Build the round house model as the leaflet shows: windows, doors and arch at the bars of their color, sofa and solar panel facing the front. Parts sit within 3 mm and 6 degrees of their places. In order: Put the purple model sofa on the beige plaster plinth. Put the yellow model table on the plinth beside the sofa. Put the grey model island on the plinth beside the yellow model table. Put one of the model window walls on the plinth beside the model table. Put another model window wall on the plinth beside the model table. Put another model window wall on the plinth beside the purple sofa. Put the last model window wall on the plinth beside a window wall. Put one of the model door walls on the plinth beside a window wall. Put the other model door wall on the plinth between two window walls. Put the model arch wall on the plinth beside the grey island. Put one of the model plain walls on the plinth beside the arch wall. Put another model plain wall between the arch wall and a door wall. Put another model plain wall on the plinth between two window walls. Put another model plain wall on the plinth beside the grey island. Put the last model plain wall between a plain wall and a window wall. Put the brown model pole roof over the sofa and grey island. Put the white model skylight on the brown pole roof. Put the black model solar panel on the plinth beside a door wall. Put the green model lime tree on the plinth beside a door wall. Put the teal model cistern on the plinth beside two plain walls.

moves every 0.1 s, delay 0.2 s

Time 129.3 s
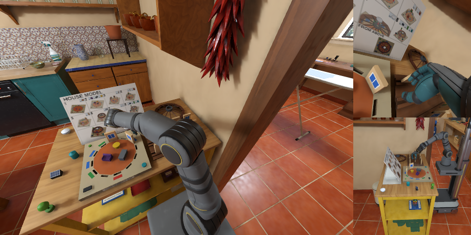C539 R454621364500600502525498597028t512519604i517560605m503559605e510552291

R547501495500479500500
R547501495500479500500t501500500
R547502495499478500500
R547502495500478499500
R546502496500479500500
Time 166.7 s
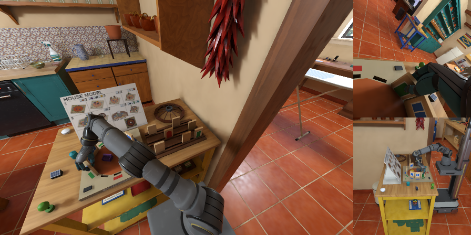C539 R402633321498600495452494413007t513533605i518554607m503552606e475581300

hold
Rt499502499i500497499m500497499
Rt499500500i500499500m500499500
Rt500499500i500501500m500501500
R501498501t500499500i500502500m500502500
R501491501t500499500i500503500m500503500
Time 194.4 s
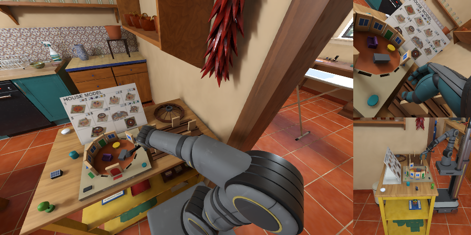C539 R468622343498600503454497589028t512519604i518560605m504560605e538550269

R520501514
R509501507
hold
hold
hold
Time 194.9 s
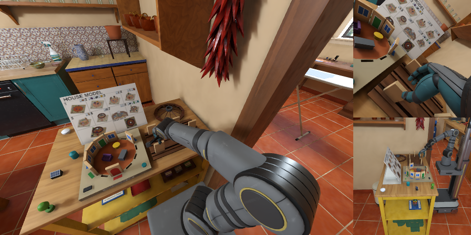C539 R480623350499600503455497589028t512519604i518560605m504560605e540550269

hold
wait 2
R500507500
R500515500
R500524500499499500500
R500526500
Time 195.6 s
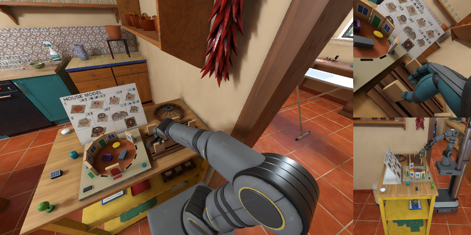C539 R480624350499600503455497589028t512519604i518560605m504560605e540550269

R500523500
R500516500
hold
R500503501
hold
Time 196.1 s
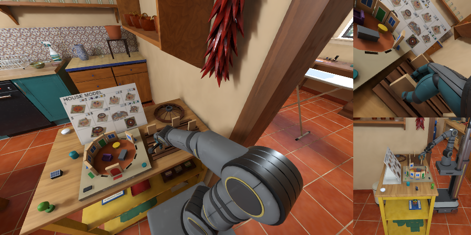C539 R480634350499600502454498589028t512519604i518560605m504560605e535549272

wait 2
Rt500505501i500496501m499496501
Rt500506501i501496501
Rt501507500m500495500
Rt501509499i500496500m500494499
Rt502510499i500495500m500494499
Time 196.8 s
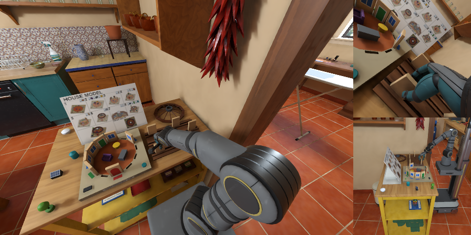C539 R480634350499600502454498589022t512523605i519557606m503556606e535549272

Rt501509499i499495500m500494499
Rt501507499i499495499m501494498
Rt501511497i499493498m501493498
Rt501513496i499492498
Rt500513496
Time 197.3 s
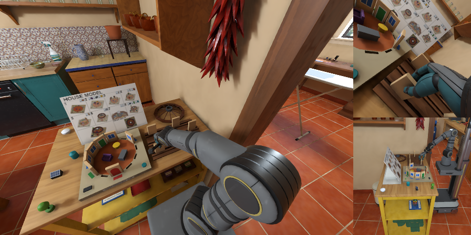C539 R480634350499600502454498589009t514531605i518553606m503551605e535549272

Rt500513496i500492498
Rt499514496
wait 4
R500501500
hold
hold
R500501501
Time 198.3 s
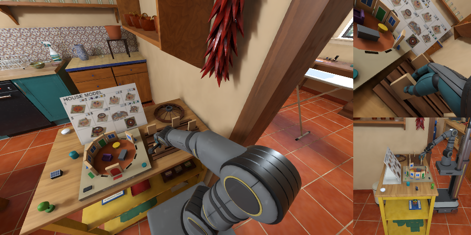C539 R480634350499600502454498589007t513531605i519552606m504551606e535549272

hold
hold
R500493501
R499484500
R496477498500498500500
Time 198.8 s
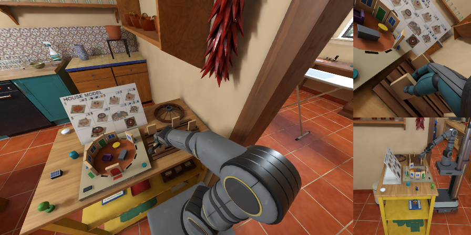C539 R479634350499600502454498589007t513531605i519552606m504551606e535549272

R491476494500496500500
R478483485500490500500
R464491476500485500500
R455498470499480500500e500499512
R451501467499479500500
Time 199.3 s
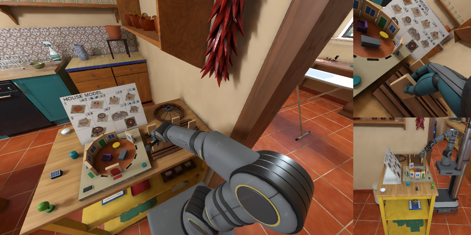C539 R474625346499600502447497585007t513531606i519551606m504551606e539550270

R451503467499478501500
R452505467499479501500
R457506470499481501500
R463507475500484500500
R475507484500489501500
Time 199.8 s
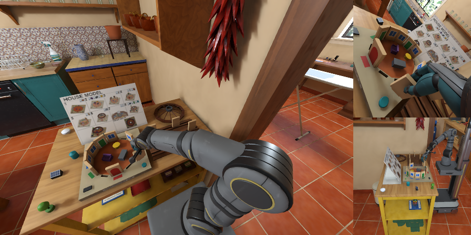C539 R453626332498600501423498564007t513531606i519551606m504551606e534549276

R486507491500494501500
hold
hold
hold
hold
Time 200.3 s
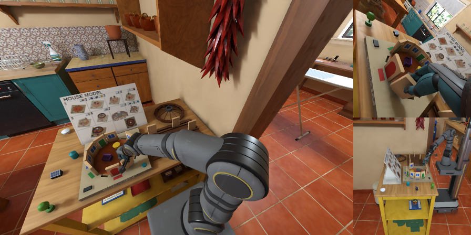C539 R444629326498600501415498553007t513531606i519551606m504551606e529549278

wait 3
R497500503499499498500
R493501504499499497500
R493501505
R495501503500499498500
R498502502
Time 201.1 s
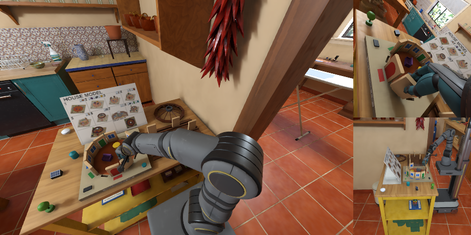C539 R442630327500600500415500552007t513531606i519551606m504551606e526549279

R500505501
R500508501
R501509501
R500507501
hold
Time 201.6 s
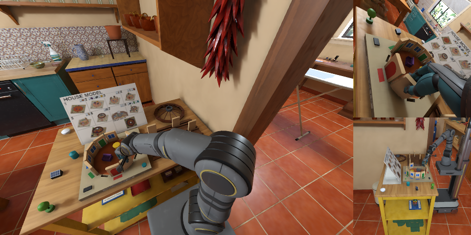C539 R441632327501600500414501552007t513531606i519551606m504551606e524549279

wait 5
Rt499503499i500496499m500497499
Rt499500500i500499500m500499500
Rt500499500i500501500m500501500
R501499501t500499500i500502500m500502500
R501492501t500499500i500503500m500503500
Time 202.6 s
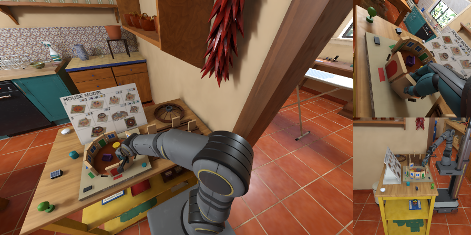C539 R441633327501600500414501552009t513530606i519551606m504551606e523549279

R501484501t500498500i500503500m500503500
R501476501t500491499i500507500m500508500
R504473503500501500500t500490498i499508499m500509499
R515471509500504500500t500492499i499505499m500505499
R530473517500506501500i499501499
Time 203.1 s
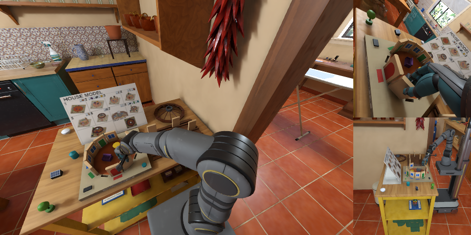C539 R442627327501600500414501552020t513525606i519557606m504557606e527549279

R543481524500509501500m500499500
R551491528500510500500e534505493
R554498530501511500500
R555502531501511500500
R555503531501512500500
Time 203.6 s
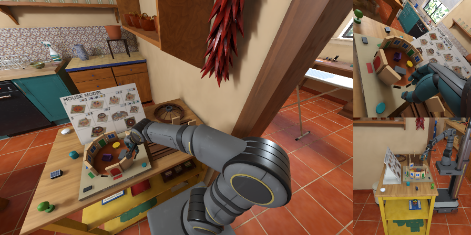C539 R455618334500600500420500560029t512519605i518560605m504560605e538550276

R554504531500512500500
R554504530500512500500
R554504530500511500500
R555504530501511500500
R555504531501511500500e510504498
